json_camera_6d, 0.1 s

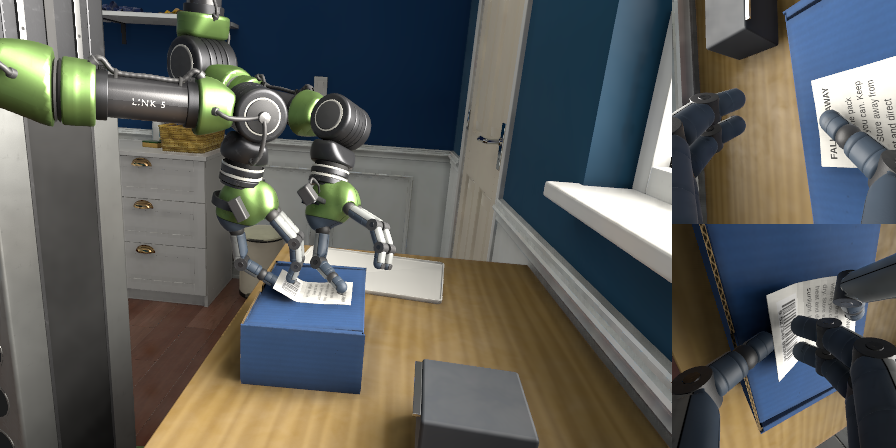R -80 74 726, 42 88 21, 90 -39 -17, 12, tips 0 -16 145, 12 14 147, -12 14 147. L 34 69 713, 36 85 -38, -77 50 40, 57, tips 0 37 145, 12 -38 147, -12 -38 146. Base. Camera 378, 6 -96 -27
{"right": {"position": [-0.080, 0.074, 0.726], "rotation": [0.071, -0.263, 0.962, 0.905, -0.389, -0.173], "gripper": 0.012, "thumb": [0.000, -0.016, 0.145], "index": [0.012, 0.014, 0.147], "middle": [-0.012, 0.014, 0.147]}, "left": {"position": [0.034, 0.069, 0.713], "rotation": [-0.530, -0.146, -0.836, -0.768, 0.500, 0.399], "gripper": 0.057, "thumb": [0.000, 0.037, 0.145], "index": [0.012, -0.038, 0.147], "middle": [-0.012, -0.038, 0.146]}, "base": [0.000, 0.000, 0.000]}

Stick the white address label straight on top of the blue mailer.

{"right": {"position": [-0.083, 0.073, 0.726], "rotation": [0.069, -0.264, 0.962, 0.907, -0.384, -0.170], "gripper": 0.015, "thumb": [0.000, -0.019, 0.146], "index": [0.012, 0.014, 0.147], "middle": [-0.012, 0.014, 0.147]}, "left": {"position": [0.034, 0.075, 0.715], "rotation": [-0.533, -0.138, -0.835, -0.761, 0.508, 0.403], "gripper": 0.073, "thumb": [0.000, 0.051, 0.146], "index": [0.012, -0.037, 0.147], "middle": [-0.012, -0.038, 0.146]}, "base": [0.000, 0.000, 0.000]}
